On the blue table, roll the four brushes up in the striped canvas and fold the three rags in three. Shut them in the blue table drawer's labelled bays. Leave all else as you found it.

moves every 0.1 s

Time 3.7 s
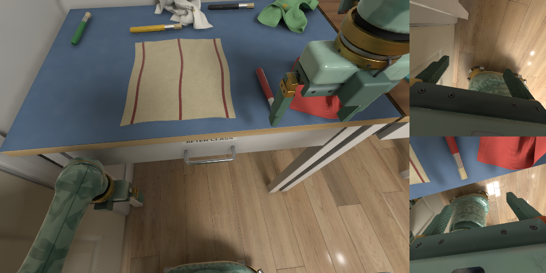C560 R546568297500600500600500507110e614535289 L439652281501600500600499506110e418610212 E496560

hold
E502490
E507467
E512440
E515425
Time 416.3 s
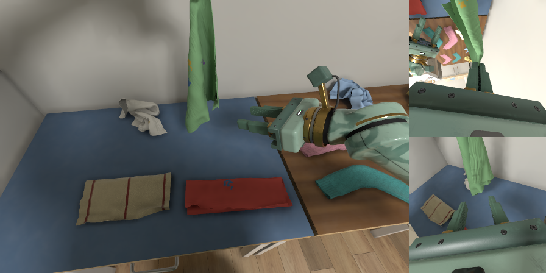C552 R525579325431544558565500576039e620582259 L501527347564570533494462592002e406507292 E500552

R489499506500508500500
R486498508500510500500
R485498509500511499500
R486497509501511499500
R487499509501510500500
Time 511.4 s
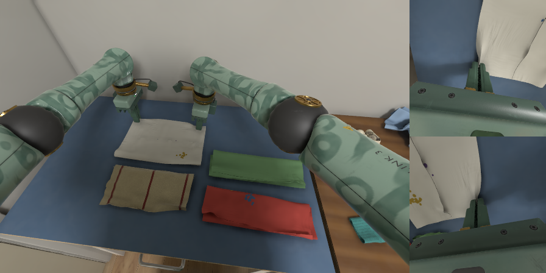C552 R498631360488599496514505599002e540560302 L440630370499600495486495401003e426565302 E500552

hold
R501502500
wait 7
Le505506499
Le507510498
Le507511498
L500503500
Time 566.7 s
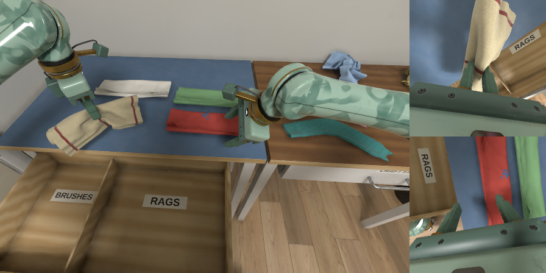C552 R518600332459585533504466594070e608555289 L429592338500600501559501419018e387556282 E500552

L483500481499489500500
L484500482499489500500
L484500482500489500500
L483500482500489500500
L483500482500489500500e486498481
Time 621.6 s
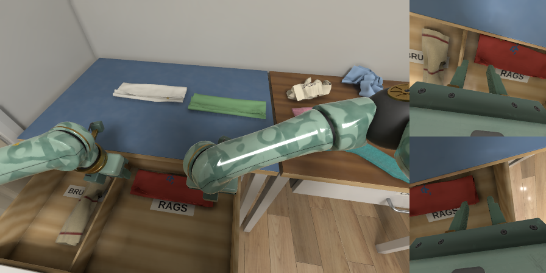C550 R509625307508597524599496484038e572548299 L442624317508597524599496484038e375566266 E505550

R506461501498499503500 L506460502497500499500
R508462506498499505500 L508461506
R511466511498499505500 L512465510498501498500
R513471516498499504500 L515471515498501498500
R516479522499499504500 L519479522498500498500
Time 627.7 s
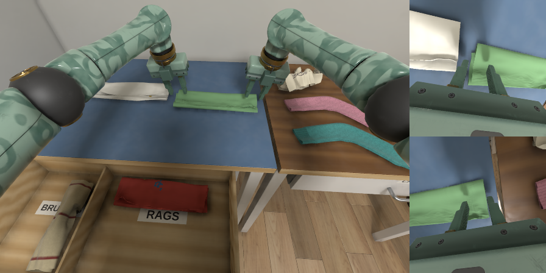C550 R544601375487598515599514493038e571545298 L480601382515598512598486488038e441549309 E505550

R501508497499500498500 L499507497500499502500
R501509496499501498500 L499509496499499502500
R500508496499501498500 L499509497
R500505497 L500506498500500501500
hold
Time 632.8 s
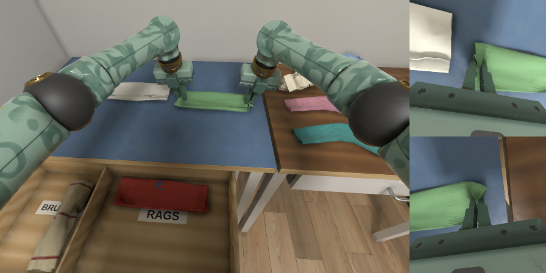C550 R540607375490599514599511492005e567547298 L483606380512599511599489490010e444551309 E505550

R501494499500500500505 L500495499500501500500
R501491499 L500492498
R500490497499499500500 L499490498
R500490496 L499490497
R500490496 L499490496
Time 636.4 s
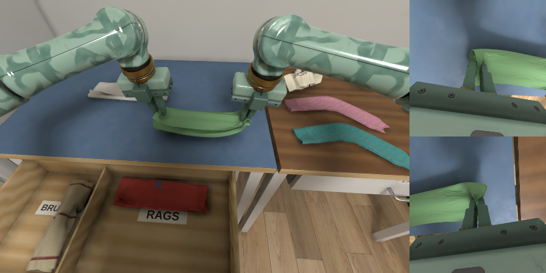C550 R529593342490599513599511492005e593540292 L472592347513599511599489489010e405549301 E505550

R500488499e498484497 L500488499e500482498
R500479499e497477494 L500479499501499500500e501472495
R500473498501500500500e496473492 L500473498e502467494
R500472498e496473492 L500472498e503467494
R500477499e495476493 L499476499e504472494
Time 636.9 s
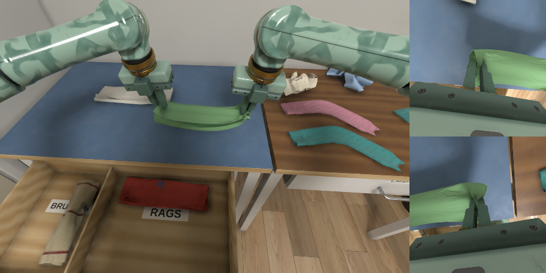C550 R530590346490598514599511492005e592537294 L473590351512599512599489490010e406543303 E505550

R500480500e494479494 L500479500e504475494
R501481500e494481494 L500482500e505477494
R501484500e494482494 L500484500e505479494
R500490500499499500500e494488495 L500490500499500500500e505484495
R500497500 L499498500
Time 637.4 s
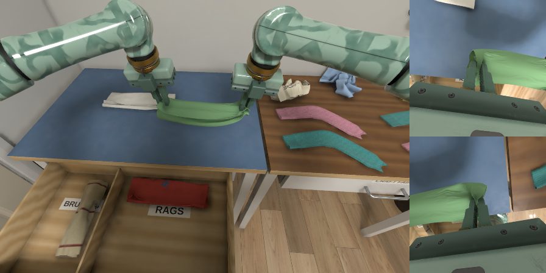C550 R530593352490599514599511492005e589538296 L473592357512599511599489490010e409542305 E505550

hold
hold
hold
R500498499
hold
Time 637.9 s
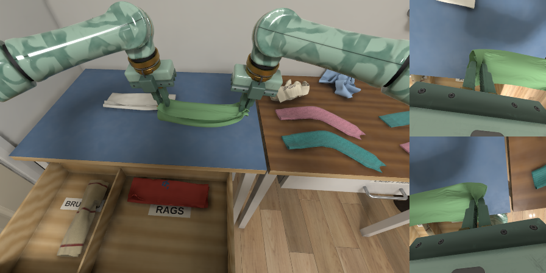C550 R530594352490599513599511493005e589539296 L473593357512599511599489490010e410543306 E505550

hold
hold
hold
R497500494 L496500494
R493502488 L492502488
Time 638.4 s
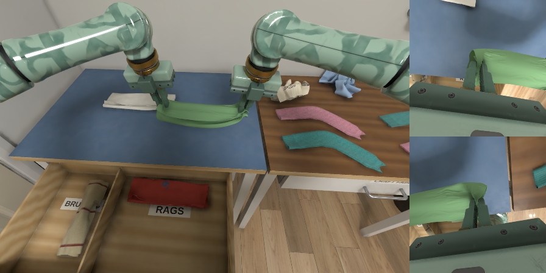C550 R530594351490599513599511493005e589539296 L472593356512599511599489490010e409543305 E505550

R488504481499500499500 L488504480500500501500
R485505476 L485505475
R484506474499500499500 L483505473499499501500
R484506474499500499500 L483505473
R484506473 L483505473
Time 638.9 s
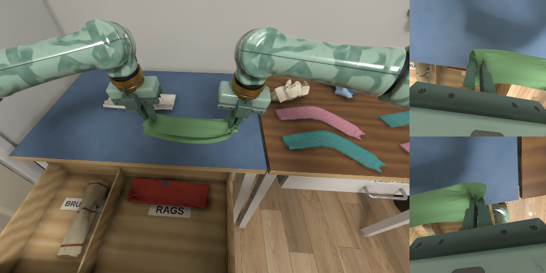C550 R522597340491599512599510493005e588539296 L465596344511599510599490491010e397544299 E505550

R483506473499500499500 L482506473499500501500
R483506474498500499500 L482506473498499501500
R483506474 L483506473
R484506474499499499500 L483505473
R484506474499499499500 L483505472499500501500
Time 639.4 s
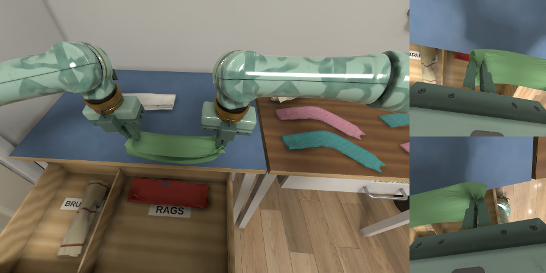C550 R512601325492599510599509493005e585538298 L455600329511599509599490492010e386545289 E505550

R484506474499500499500 L483506473
R484506474499500499500 L484507474499499501500
R485508475499500499500 L485508474
R487511475499500499500 L486510474498500501500
R488513476498500499500 L488513475498500501500
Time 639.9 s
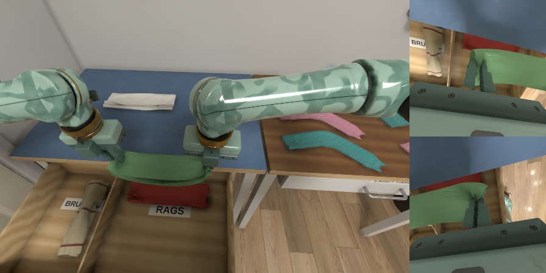C550 R503606311494599508600507493005e578538300 L447605315509599507599491493010e377546279 E505550

R490515476 L489516476498500501500
R492518477498500500500e491514502 L491518477498500501500
R493520478497500500500e492517501 L492520478497500501500
R494522479497500499500e491517500 L493521479497500500500
R495522479498500499500e491515500 L494522479498500500500
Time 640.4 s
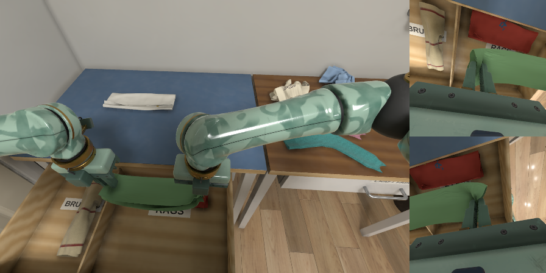C550 R499617299495600503600506493005e572545300 L442615303509600503599491493010e373549271 E505550

R495523480498500500500 L494524480498500500500
R496525484498500500500 L495525484498500500500
R497526488498500499500 L496525488498500501500
R498527491 L497526490
R499528494 L498528494
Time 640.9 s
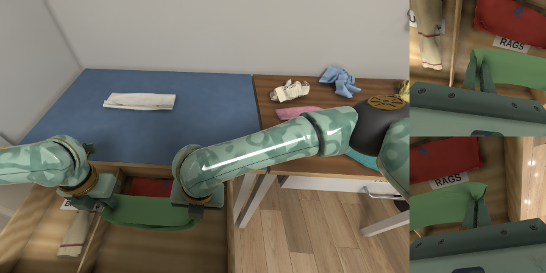C550 R497630292495600500600505493005e568555300 L440629296508600500599492493010e372553268 E505550

R500529497 L499530497
R500530499500499499500 L499531499
R500530501 L499529500
R501524501 L499524500
R501517500 L500517500
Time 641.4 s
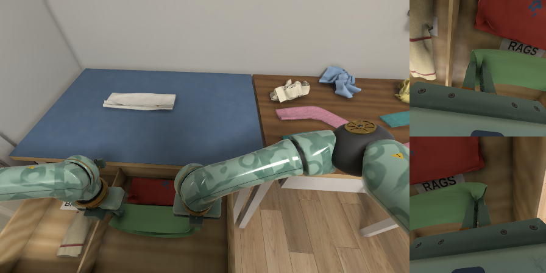C550 R497645291496600500600504493005e566565297 L440644295508600500599492493010e374560269 E505550

R501509500 L500509500
hold
hold
hold
R501502500 L500501500
R501505500 L500504500
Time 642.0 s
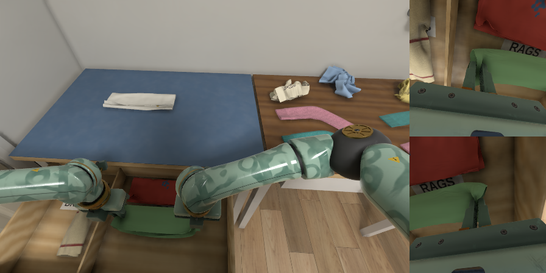C550 R497647292496600500600504493005e566567296 L440646295508600500599492493010e374561269 E505550

R501508500 L500507500
R501509500 L500509500500499500500
R501510501 L500510501
R502511501 L500511501
R502511500 L501511500
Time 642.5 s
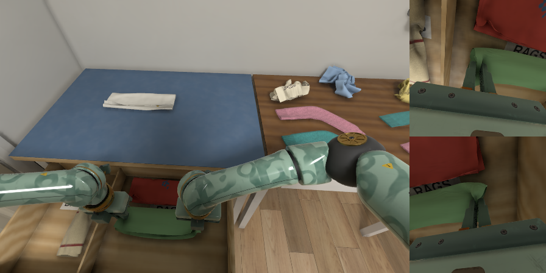C550 R497653292496600500600504493005e566571295 L441652295509600500599491494010e376564270 E505550

R502510500 L500510500
R501510500 L500510500
R501511500 L500510500
R501509501 L500508501
R501506501 L500506500e502500503
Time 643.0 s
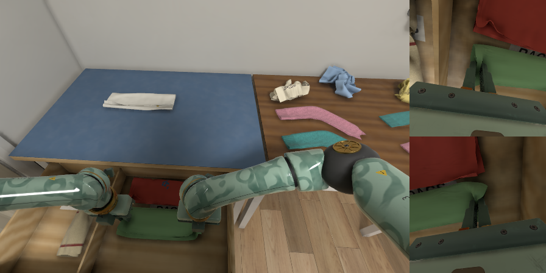C550 R497658292496600500600504493005e566574293 L441657295509600500599491494010e377566271 E505550

hold
hold
L500499500500500500500
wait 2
R501501500 L499501500
L499502500
R501502499 L500502500
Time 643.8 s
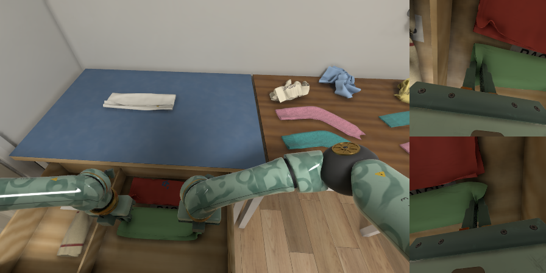C550 R498659292496600500600504493005e566575293 L441658296509600500599491494010e378566272 E505550

R501502499 L500502500
R501502500 L499502500
R500502500 L499502500
R500502500 L499502500
R501502499
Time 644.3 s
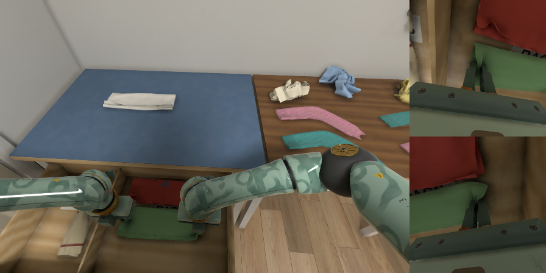C550 R498661292496600500600504493005e565576292 L441659296509600500599491494010e378567272 E505550

R501502499 L500502500
R501502500 L500502500
R501503500500500499500 L499502499
R501503499 L499502499
R501503499 L499502500
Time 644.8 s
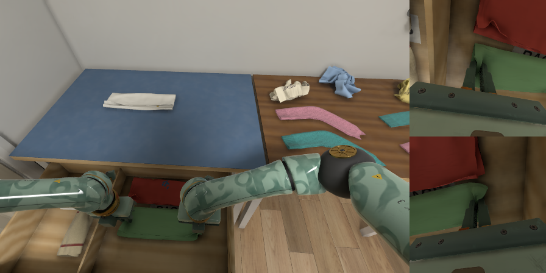C550 R498662292497600501600503493005e565576292 L441661296509600500599491494010e378568272 E505550

R500499499 L500499500
hold
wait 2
R501500500
hold
R502500499500500500527 L499499500500500500522
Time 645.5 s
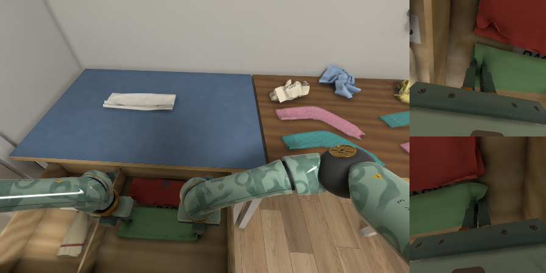C550 R498661292497600500600503493005e565576292 L441660296509600500599491494010e378568272 E505550

R503499499500500499500 L497498500500500501500
R503498500500500498500 L496497500
R502497500500500498500 L497497500500500501500
R502498500500500498500 L498498500500500501500
hold
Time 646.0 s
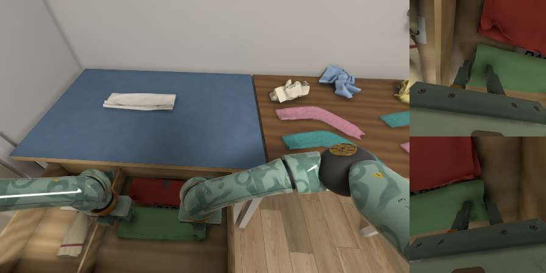C550 R499661292500600500600500494032e565575293 L439660296507600500600493494032e378567271 E505550

L499499499
hold
hold
R501497499500500499500 L499498500500500501500
R503495499499500498500 L496496501
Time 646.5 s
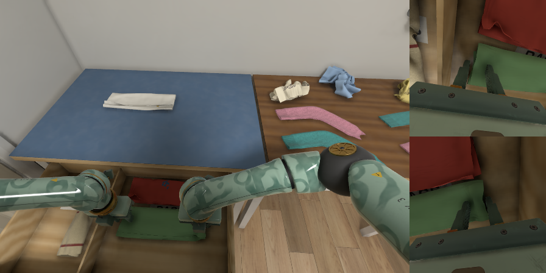C550 R499660292500600500600500493032e564575293 L439659296507600500600493494032e378567271 E505550

R505494500499500498500 L494494501500500501500
R506493500500500498500 L493493501500500501500
R508492499 L493493500
R509491499500500499500 L493492500
R508491499 L494491500
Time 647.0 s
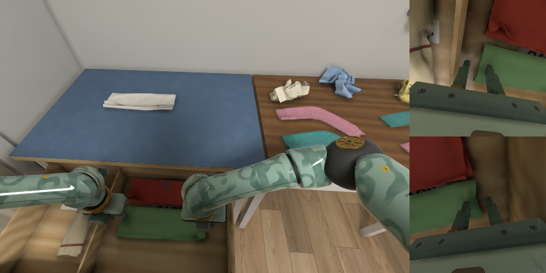C550 R503657292503600500600497493032e567572294 L435656296505600500600495494032e375564269 E505550

R506491499 L495490500
R504490499 L497490500
R503489499 L498489499
R502488499 L498488499
R502488500 L498488499
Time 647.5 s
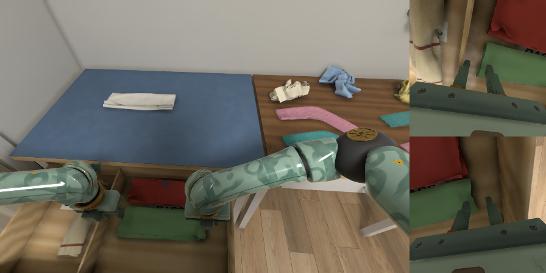C550 R505651292503600500600497493032e569568296 L433650296505600500600495494032e373560267 E505550

R502491500 L499491500
R501494500 L500494500
R500496499 L500496500
R500498499
hold
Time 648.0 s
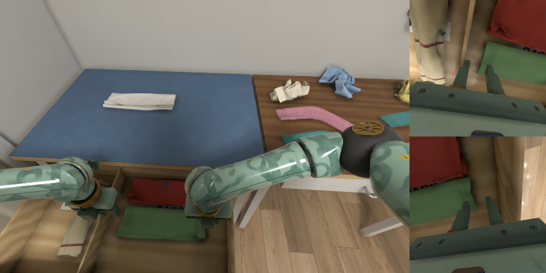C550 R505648292503600499600497493032e570566296 L433647296505600500600495494032e372559267 E505550

hold
R501491501500500500505 L500490501501501501540
R501481502501500501500 L501479502502501501540
R501471503502500501500 L502467504503500500540
R501464503502500501500 L502460505503500500500
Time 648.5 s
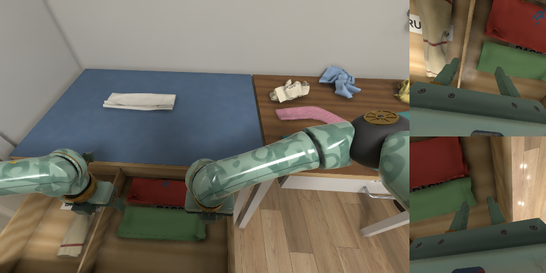C550 R505639293502600501600498493037e572561298 L433637298505600503600495493080e371556265 E505550

R501461505502500501500 L502457508503500501500
R503462508502500501500 L503458511503500501500
R505465512501500502500 L503462519505500501500
R505468515501501502500 L503466526507501501500
R507471519502501502500 L504470532508501501500
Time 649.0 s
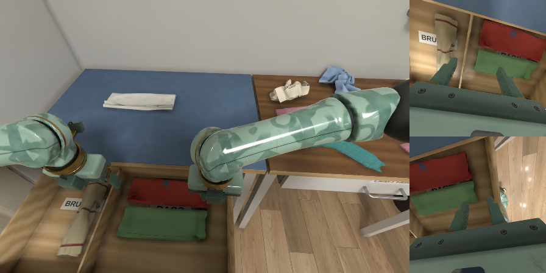C550 R507620299499600505600502493037e577546300 L435616308503599512600498492080e370549266 E505550

R508474522502501502500 L504474537508501501500
R509478523502501502500 L504478540508501501500e508495517
R509481522501501502500 L504482542509502501500e509494518
R509486520501501502500 L504488543508501500500e510499518
R508491518 L504494544507500500500
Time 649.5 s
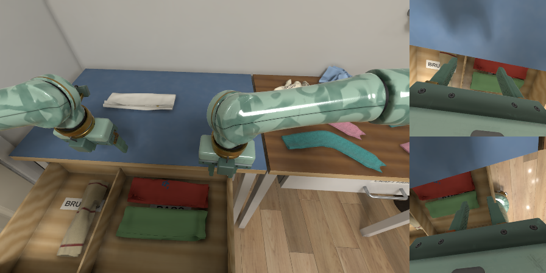C550 R512610311495600507599506491037e584540298 L437607330502596526600500490080e374547274 E505550

R507496516501500501500 L504498546507500499500
R507498515 L503501547508500499500
R508499514500500501500 L503503546508500499500
R508499514500500501500 L503503546507500499500
R507499514501500501500 L503502547507500500500
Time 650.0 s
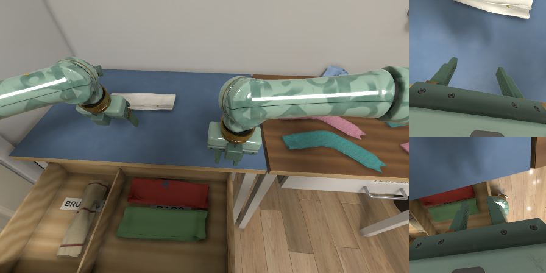C550 R517609319494599508599507491037e588540297 L439608355504593538599500490080e382551284 E505550

R507498515501500501500 L503503547508500500500
R507498515501500502500 L504503547508500499500
R507498515 L503503546507500499500
R508499515 L503503546507500499500
R508499515500500501500 L503504547508500499500e525505518
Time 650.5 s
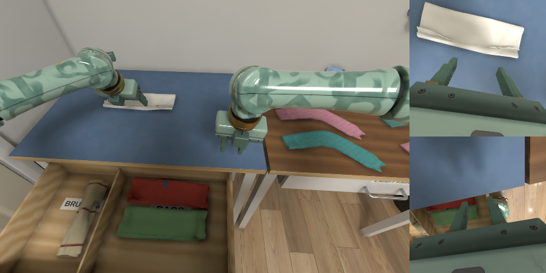C550 R521608327492599509599509491037e591542296 L441609381505587549599500490080e394555294 E505550

R508500516 L503508545507499499500
R509500518501500501500 L504512543507499500500
R509501520501500501500 L504518540506500500500
R509501520 L503522537505500500500
R508501516 L502519530
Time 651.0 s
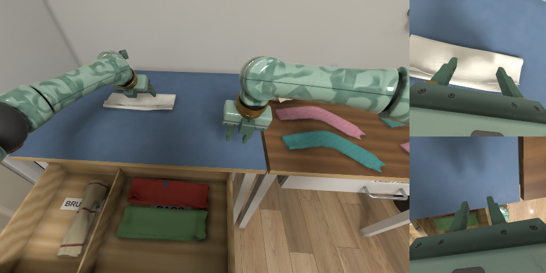C550 R526609337490599509599511491037e592544295 L443618403505582557600500490080e412560304 E505550

R506501512 L501514521503500500500
R503500506 L500508510
L500504503
hold
hold
hold
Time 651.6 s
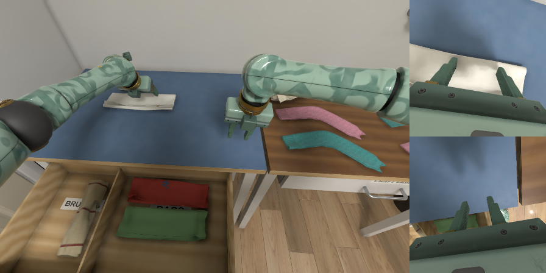C550 R527610340490599509599511491037e591544295 L443620407505581558599501490080e421562306 E505550

hold
L499503499
L498506498500500499500
R500499500500500501500 L499508498
L498507498500499499500
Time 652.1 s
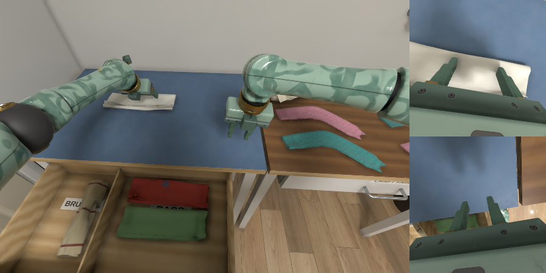C550 R527609340489599509599511491037e592544295 L443623406506581558600500490080e421563306 E505550

hold
hold
hold
L500500500
L500501500
hold
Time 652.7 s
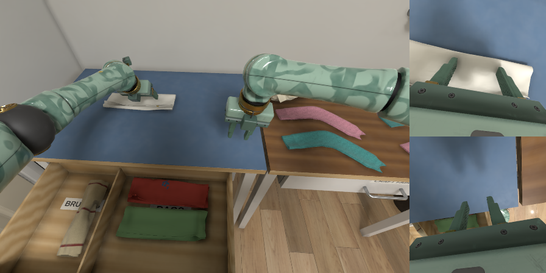C550 R527610340489599509599511491037e592545295 L443624406506581558600499491080e421564306 E505550

L500501499
hold
L500501499
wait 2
L501501499500500500500
L502501498
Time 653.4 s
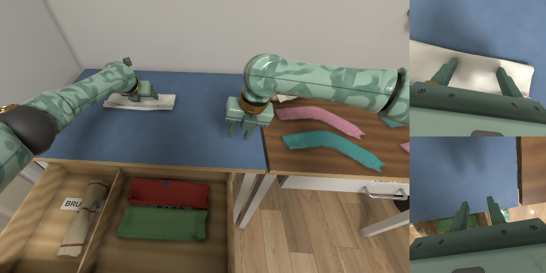C550 R527610340489599509599511491037e592545295 L443625406505581559600500491080e421564306 E505550

L503501497
L504500496
L505501495
L505501494
L506500493
